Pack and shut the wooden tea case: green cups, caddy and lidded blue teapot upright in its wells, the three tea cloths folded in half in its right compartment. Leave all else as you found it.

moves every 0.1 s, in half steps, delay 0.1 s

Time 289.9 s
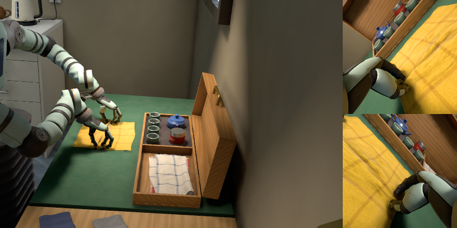C523 R445674564501600500600499500022t513525603i517548603m503570605e409636490 L446674615501600500400501501017t514471602i518450604m504434605e368611663

Lm500506499
R496504499 L496506501
Ri500499500m500492500 Lt500499500i500502500m500506500
R496504499t500502500 L494504499m500506500
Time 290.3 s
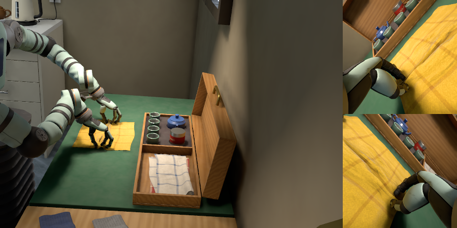C523 R445675564501600500600499500019t513526603i517547603m503568604e409636490 L446675615501600500400501501015t514471602i518451604m504435604e368611663

R496506499 Li500502500
Ri500499500m500493500 Lt500498500i500503499
R496504499t500502500 Lm500506500
Ri500499500
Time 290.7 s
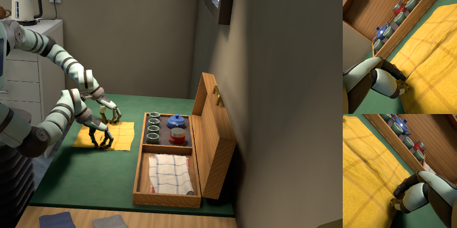C523 R445675564501600500600499500017t513527603i517546603m503567605e409636490 L446675615501600500400501501014t514470603i518452604m504435605e368611663

R496506499500502502500i500499500m500492500 Lm500507500
Ri500499500
Rt500502500i500499500
Ri500499500 Lt500498499
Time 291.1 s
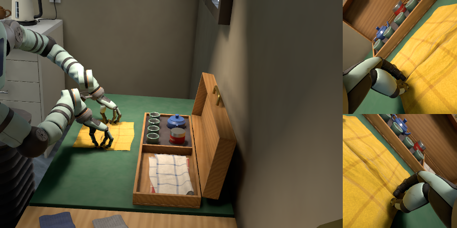C523 R445675564502600500600498499015t513528603i517545603m503567605e409636491 L446674615501600500400501501013t514470603i518453604m504436605e368611663

hold
R495504497t501508497i500495498m501489499 Lt500492497i499507498m500509499
Rt502517493i499489496m501486498 Lt501484493i499512495m500512497
R496504499t502518492i499489495m500485497 L494504499t502483493i499513495m500513497
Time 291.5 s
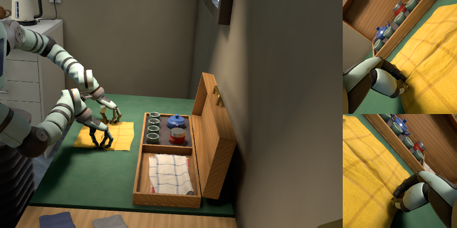C523 R445674564501600500600499499007t514534601i517542602m504565605e409636490 L446675615501600500400501501008t513467602i517454604m504439605e368611663

R494502499i499491496 L494502501t502484493
Rt502513494i500489495m500490498 L496500501t502483493i500514494m500505499
Ri500488495 Lt503482492i500515494m500503500
Rt504513494i501487494m500495499 Li499516494m500503500
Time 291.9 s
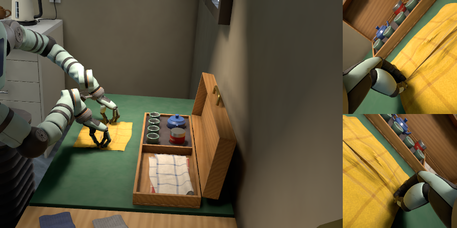C523 R444675564501600500600499499000t511537600i516542603m503553603e408636490 L446674615500600500400500501002t515465602i520454604m504449603e368610663

Rt504514494i500486494m500495499 L496500499t501482492m500503500
R498500498 Li495516493m500504499
R498500498t504512495m500496499 L496500499t501482492i495517493m500504499
R498502498i499488494m500495499 Lt501481491
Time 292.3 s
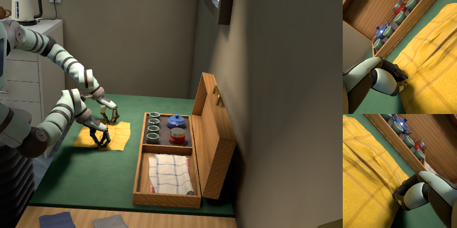C523 R444675564500600500600500499000t510540599i517538603m503551603e408636490 L445674615500600500400500501000t514464602i521454605m504450603e368610663

Lt502481491i495518492m500504499
Rt505513494i499488494m501495499 L498500500t504480491i498519491m500504499
Ri499488494 Li499520491
Rm501494499 Lt504480490m500504498
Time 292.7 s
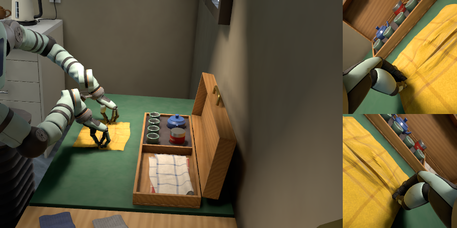C523 R445675564501600500600499499000t510540600i517537603m503551603e408636490 L445674615500600500400500501000t512464603i518454606m503451603e368610663

Ri499488494 Lt504479490m500505498
R498502498t505514494 Li498521490
R498502498t505514493
Rt505515493i499488493m500494498
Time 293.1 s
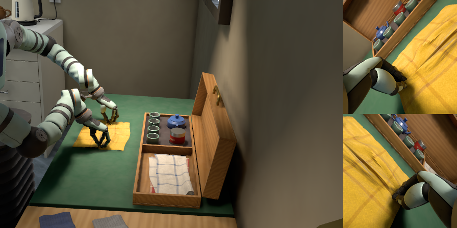C523 R445675564501600500600499499000t510540601i517537603m504550604e409636490 L445674615500600500400500501000t512464603i518454606m503452603e368610663

Ri499487493m500493498 Lt504478489
R498500498 Lm501505498
R498498498 L496498499
R497492496 L496492499
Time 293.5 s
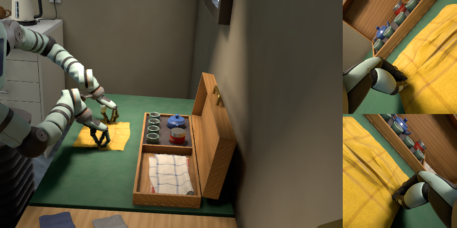C523 R445675564500600500600500499000t510540601i517536603m503550604e409636491 L445674615500600500400500501000t512464603i519455606m504452603e368610663

R497484496t506516492 L498484498i497521490
R499476496 L498476498
R499472494 L498472498
R499472494 L497472496i497522490
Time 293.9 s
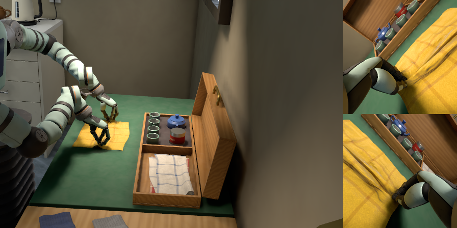C523 R445670564500600500600500499000t510540601i517536603m503550604e408636490 L445670615500600500400500501000t512464603i518454606m504453603e368607664

R499472494 L498472498
R499472496 L498474498
R499474496 L498476498t503478489m500505498
R499480496500498500500 L498480500
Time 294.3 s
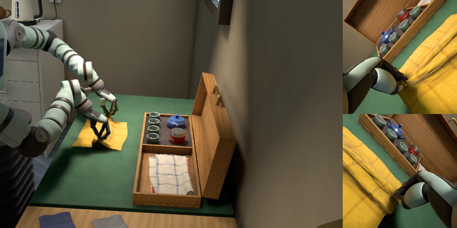C523 R445665563500600500600500499000t510540601i517536603m503550604e408636491 L445665615500600500400500501000t513464603i519455606m504453604e369604665

R497486496 L498486498
R497492496500500500500e506496499 L500490498502500500500t503478489
Li496522489
hold
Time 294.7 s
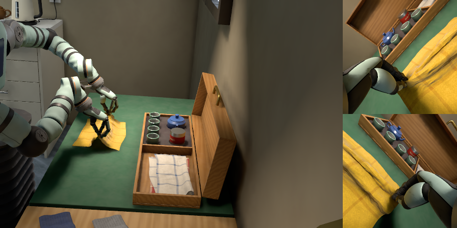C523 R445663563500600500600500500000t510540601i517536603m503550604e409636491 L445663615500600500400500501000t512463603i519455606m504453604e369603665

Lm500506497
Lt504478489
hold
hold
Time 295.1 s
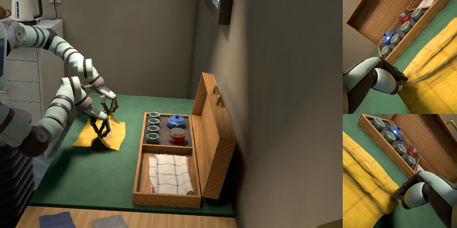C523 R445663563500600500600500500000t510540601i517536603m503550604e409636491 L445663615500600500400500501000t512463603i519455606m504452604e369603665

hold
hold
hold
R499492494 L497492496
